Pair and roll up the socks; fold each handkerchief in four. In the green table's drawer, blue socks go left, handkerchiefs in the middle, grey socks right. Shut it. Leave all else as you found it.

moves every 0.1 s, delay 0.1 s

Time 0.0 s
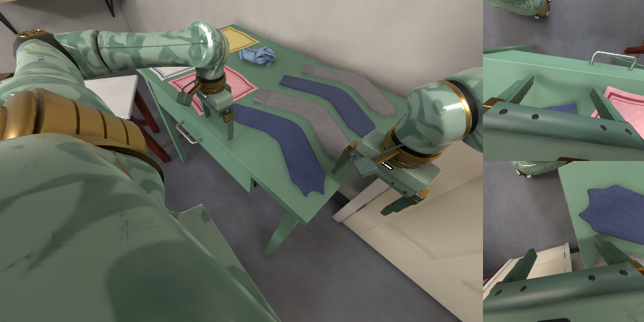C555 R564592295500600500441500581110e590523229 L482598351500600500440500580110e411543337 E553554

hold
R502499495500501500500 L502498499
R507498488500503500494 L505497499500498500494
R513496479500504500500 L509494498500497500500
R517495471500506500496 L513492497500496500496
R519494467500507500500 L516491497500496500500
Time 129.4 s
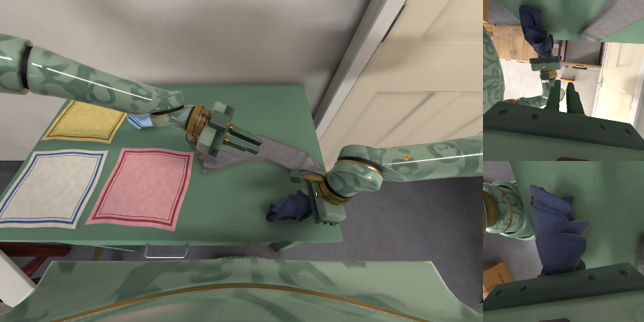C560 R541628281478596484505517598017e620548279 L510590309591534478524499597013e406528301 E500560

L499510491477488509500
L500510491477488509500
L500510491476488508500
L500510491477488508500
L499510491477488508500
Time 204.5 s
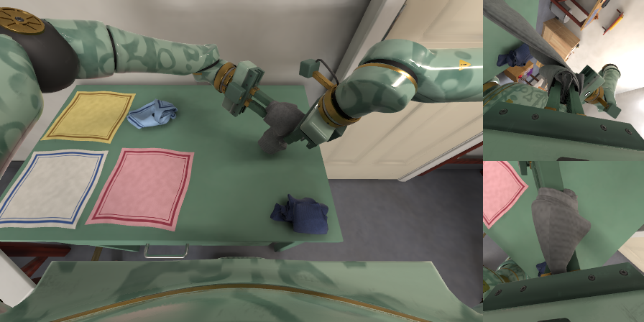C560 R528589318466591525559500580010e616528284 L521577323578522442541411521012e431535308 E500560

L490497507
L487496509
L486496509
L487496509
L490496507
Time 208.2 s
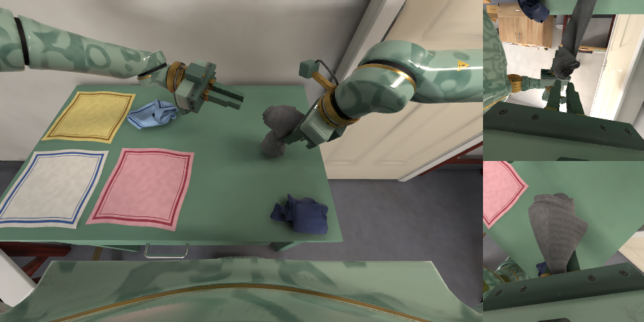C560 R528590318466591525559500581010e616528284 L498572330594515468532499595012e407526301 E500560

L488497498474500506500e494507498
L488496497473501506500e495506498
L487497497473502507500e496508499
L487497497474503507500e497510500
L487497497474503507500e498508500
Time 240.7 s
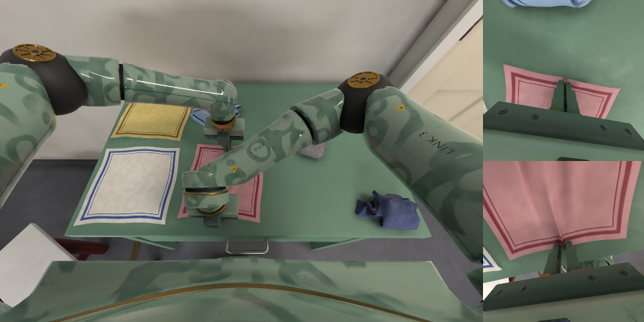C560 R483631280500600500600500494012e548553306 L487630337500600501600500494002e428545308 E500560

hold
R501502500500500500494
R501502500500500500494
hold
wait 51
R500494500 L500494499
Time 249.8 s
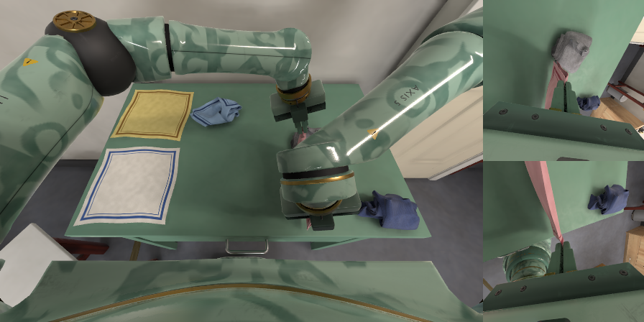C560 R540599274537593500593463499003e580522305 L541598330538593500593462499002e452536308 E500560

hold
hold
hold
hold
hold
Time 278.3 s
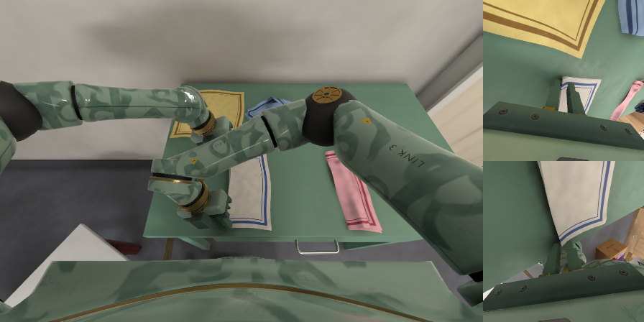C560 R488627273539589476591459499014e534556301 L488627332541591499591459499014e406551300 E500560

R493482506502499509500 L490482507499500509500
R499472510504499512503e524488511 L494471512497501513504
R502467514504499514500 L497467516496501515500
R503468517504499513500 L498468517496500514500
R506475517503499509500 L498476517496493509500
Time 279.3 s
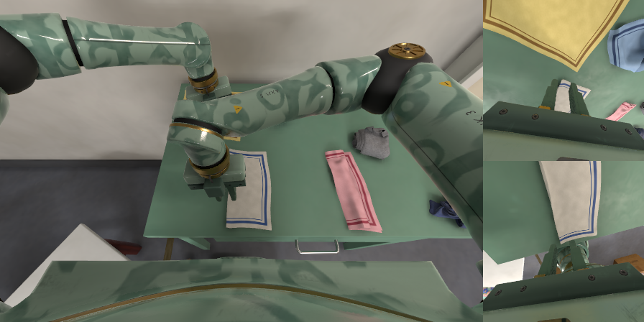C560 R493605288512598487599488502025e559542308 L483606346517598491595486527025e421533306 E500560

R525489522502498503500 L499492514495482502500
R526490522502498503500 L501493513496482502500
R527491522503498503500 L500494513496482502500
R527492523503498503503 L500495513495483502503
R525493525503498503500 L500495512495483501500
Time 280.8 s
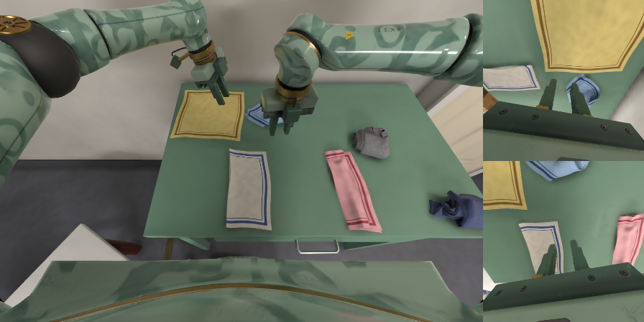C560 R526597332500600502599500513028e592533302 L486601365531595494526498596028e430537308 E500560

R512500536503498501500 L507500507500482495500
R512500537504498500500 L509501506500482496500
R511499538504498500503 L509501506499482496500
R510499538504498500500 L509502506499482495500e498497500
R510500540504498500500 L509503506500482495500
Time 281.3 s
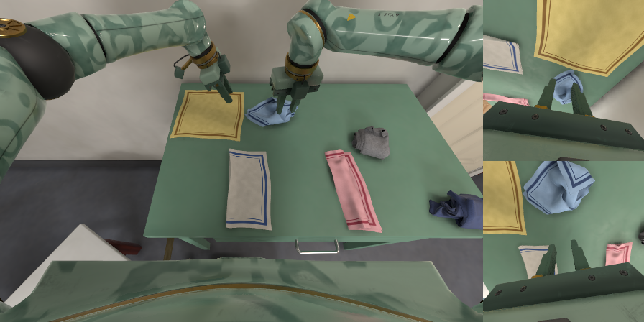C560 R533597352498600507599500517031e589533303 L491602369539592505493498600031e428537308 E500560

R509500542504498500500 L510503505500482495500
R508499541504498501500 L510503504500483496500
R505499533503498501500 L508503503500487497500
R503499524503499500500 L506502501500490497500
R500499512 L503501500
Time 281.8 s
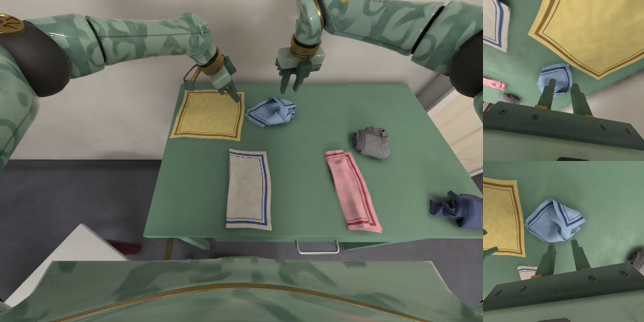C560 R537597372497599512598501520031e579535306 L496604371543589517464500593031e428536308 E500560

R499499503
L500499499500500500500
hold
hold
R500504500500498500500 L506507500500498500500
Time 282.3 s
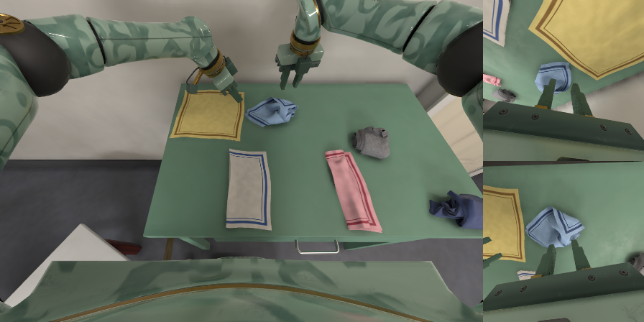C560 R537597374497599514598500520031e579535306 L496604371543588518461500592031e428536308 E500560

R500510500500496500503 L514515500500496501500
R500515500500494500500 L521522500500494501500
R499517500500492500500 L523526501500492501500
R499518500500491500500 L521527501499492501500e529514499
R499516501500492500500 L516525502500492501500e526513499
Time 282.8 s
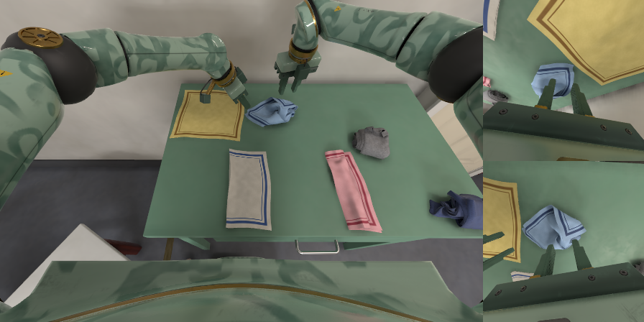C560 R537604374496599513595500530034e577540306 L505614372540589522452500588031e440543308 E500560

R500514501500495500500 L511522503500495500500e520515497
R499512501500498500503 L507522502500497500500
R500511502500499500500 L505519502
R500510501 L504517502
R500506501501499500500 L502512502
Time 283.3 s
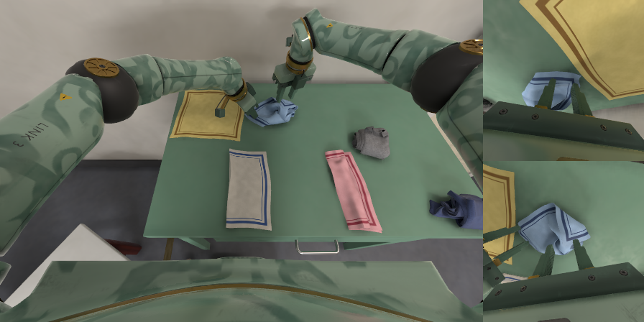C560 R537612376495599512593500537037e575544307 L510626374538589524446500584031e449552306 E500560

R500504501 L502508501501499500500
L500504500
hold
hold
hold
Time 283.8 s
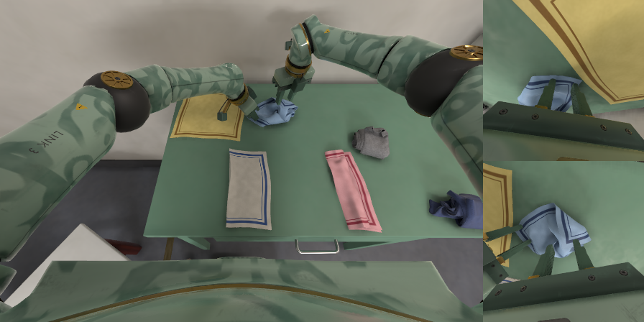C560 R537613376495599513593500537037e575545307 L511628375538589526445499584031e450553306 E500560

hold
R500500501
hold
hold
L500504499
hold
hold
L500503499
hold
L500502499
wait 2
L500502499499500500492
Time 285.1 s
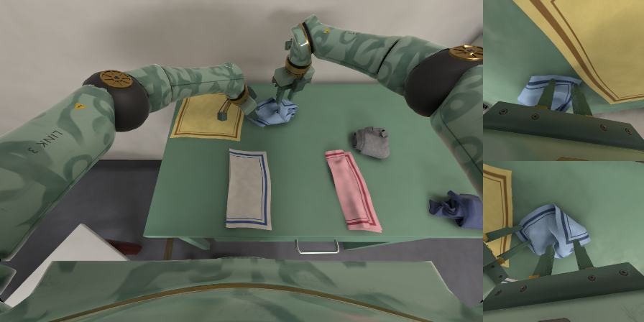C560 R537613376495599513593500537037e574545307 L511628374538589525445499584031e450553306 E500560

hold
L500503499500501500490
hold
L500503499499500500509
hold
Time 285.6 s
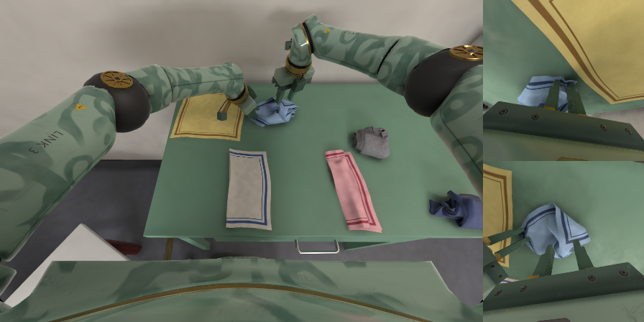C560 R537613376495599513593500537037e574545307 L511628375538589525446499584017e450553306 E500560

hold
hold
L500502498500500500492
hold
hold
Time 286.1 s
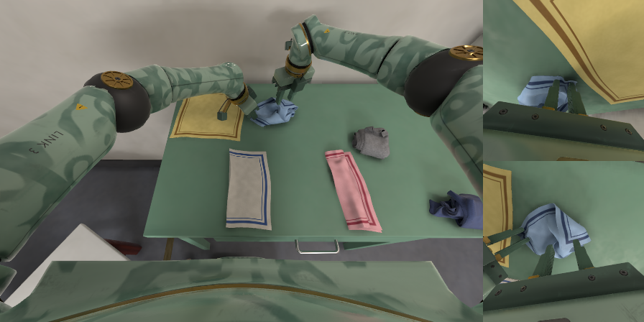C560 R537614376495599513593500537037e574545307 L511628375538589525445500584017e450553306 E500560

hold
L500502499499500500495
hold
hold
hold
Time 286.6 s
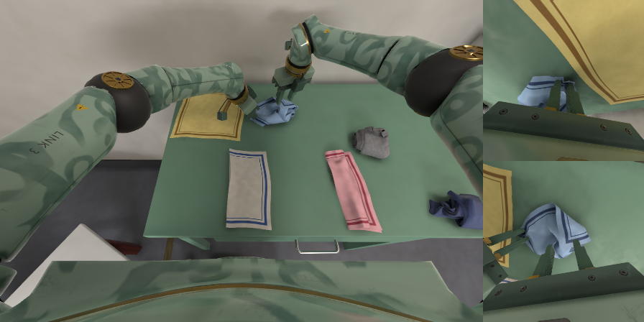C560 R537613376495599513593500537037e574545307 L511628375538589525445500584012e450553306 E500560

L500503498500500500494
L500502498500500500494
hold
hold
hold
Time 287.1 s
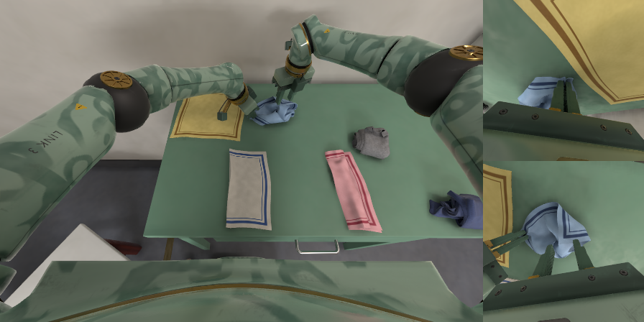C560 R537614376495599513593500537037e574545307 L511628375538589525445500584003e450553306 E500560

hold
hold
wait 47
R505496499501498501500 L500499499500501500500
R509491498503495502500 L500496499
R514486497505492503500 L501489499500501499500
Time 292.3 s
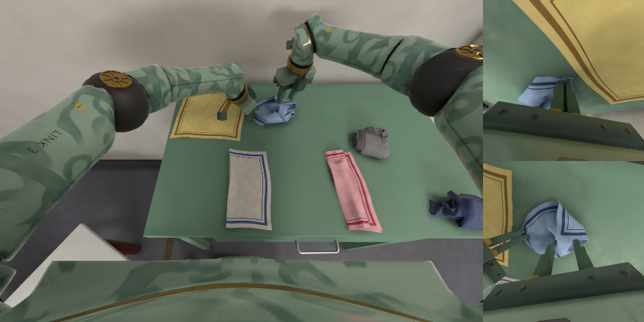C560 R539612376493599515591500541037e579544306 L511628374539589525446500584002e450553306 E500560

R517484495507490504503 L502483499501502499495
R519484494507490504500 L502480500501502499500
R519485494507489505500 L503479499501502498500
R517488494507489506500 L503477499501503498500
R517491493507489506500 L504475499501505498500e493485502
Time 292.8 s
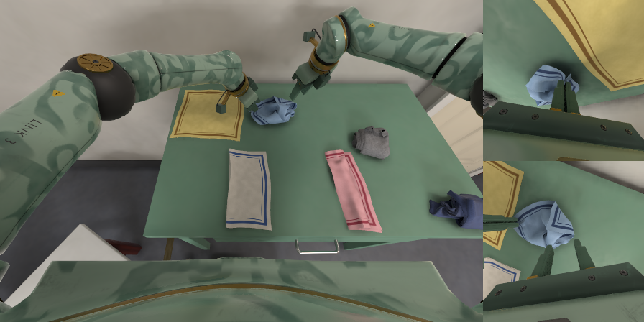C560 R548605374483595525583500556040e594541300 L512619374541588525448500586002e446548307 E500560

R518492491507488507500 L507473498501506497500e495485502
R518492490506487508503 L508472498501507496500
R518493490506487508500 L509469498501507496500
R517494490507488508500 L510467498502507497500
R515494490507488508500 L510467497502508497500
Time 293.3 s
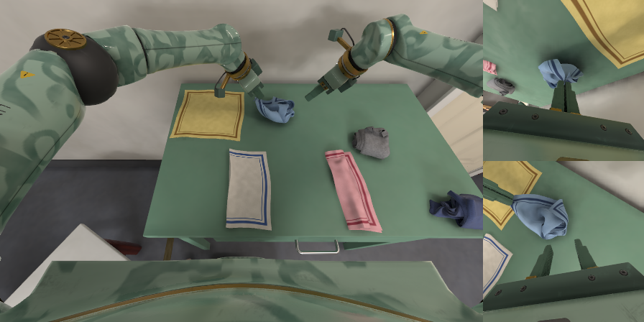C560 R558601369463587531566502575043e613544287 L516602373550584521460500592002e443539308 E500560

R513494490507487508500 L508466497501508496500
R509496491506488507500 L505468497501507496500
R506496491505488507500 L504468497501507497500e496487499
R503496492504488507500 L502468496501507497500e497485500
R503497492502489507500 L501468495501507498500
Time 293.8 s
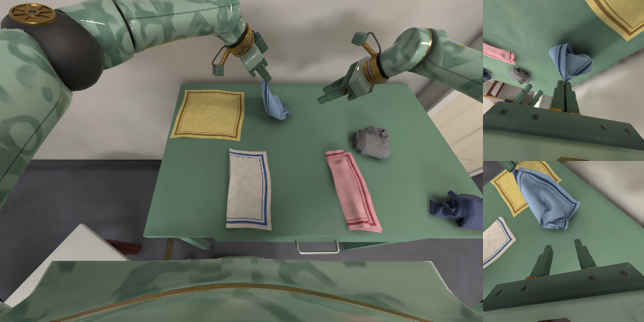C560 R563598364444578530547500588043e619547280 L519585372557581516473500596002e440533309 E500560

R502497492501490506500 L500468494500506498500
R501497492501490506500 L500468494500506498500
R501498493502490506500 L500468492500507498500
R501498493502490506500 L500469491500507498500e495494499
R501497493501490506500 L499468490500506497500
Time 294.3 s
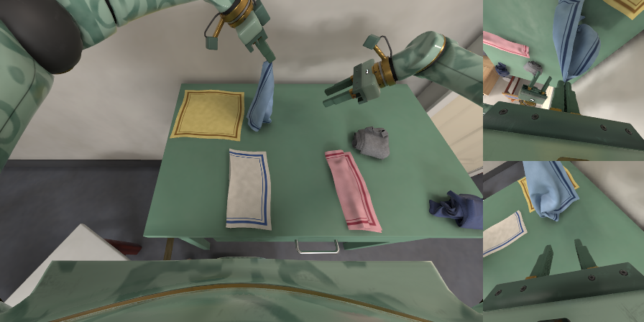C560 R564597360431570520530502596043e619550279 L520567368561578509485500599002e438527308 E500560

R500497493501490506503 L499468490500506497500
R500497493501490506500 L499467488500507498500e496493498
R500498493501490505500 L499468488500507498500e498496499
R500498494502490505500 L499468487500506498500e497494499
R500499495502490505500 L499469488500506498500e498495498
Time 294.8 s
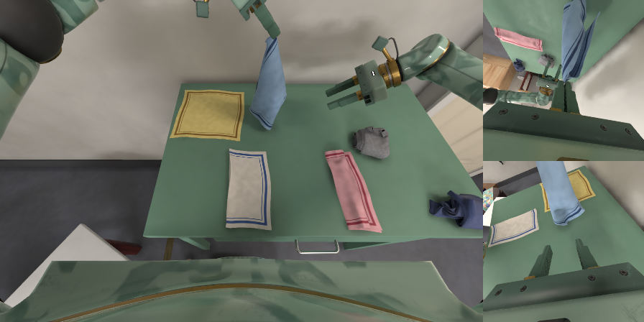C560 R564596357422562508511501599046e617552281 L519550362565576502496500600002e435523308 E500560

R499499496501492505500 L499474489500505498500e499497499
R499499497500494504500 L499482491500504499500e501497500
L499491495
R500499499
hold
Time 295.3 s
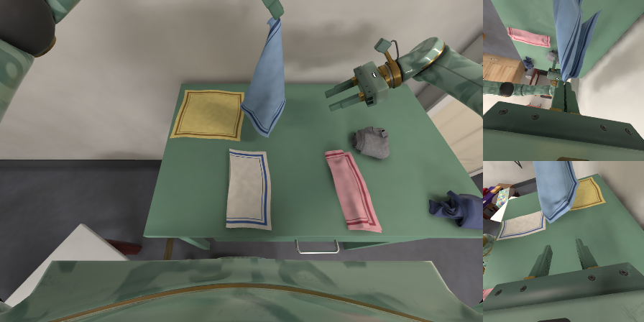C560 R564596356418557501502500600046e615553283 L519543358566575499501500600002e435522307 E500560

hold
L500499499
hold
hold
R499499498 L500499499
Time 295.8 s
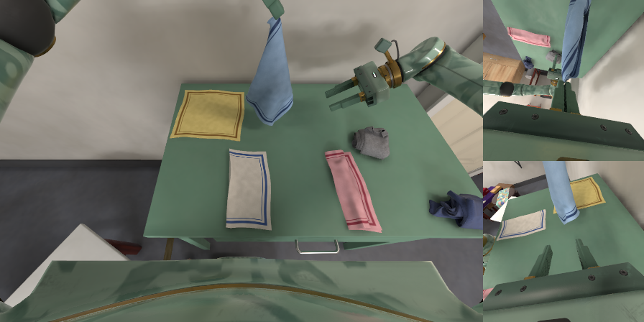C560 R564596356418557501502500600046e615553283 L519542358566575499501500600002e435522307 E500560

hold
R500500499
hold
hold
hold
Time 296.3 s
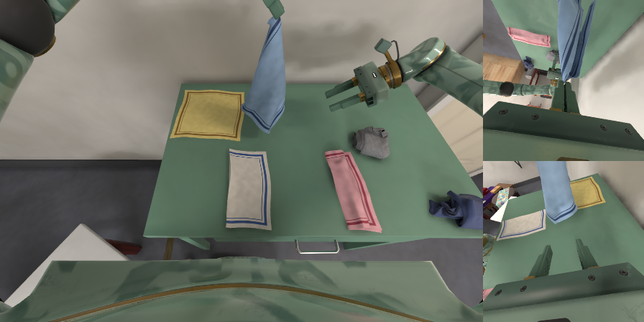C560 R564596355418557501502500600046e615553283 L519542358566575499501500600002e435522307 E500560

hold
hold
hold
hold
hold
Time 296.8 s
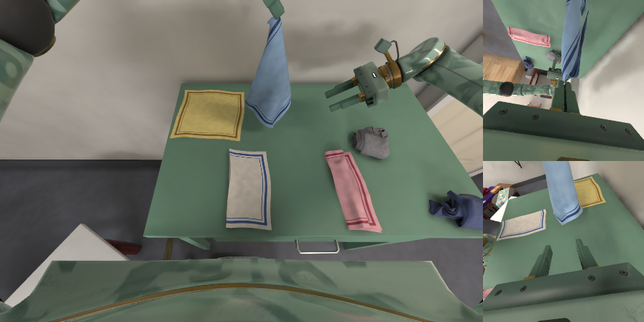C560 R564596355418557501502500600046e615553283 L519542358567575499501500600002e435522307 E500560

hold
hold
hold
hold
hold
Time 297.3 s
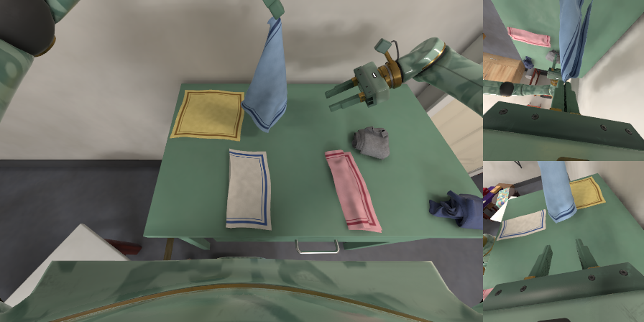C560 R564596355418557501502500600046e615553283 L519542358567575499501500600002e435522307 E500560

hold
hold
hold
hold
hold
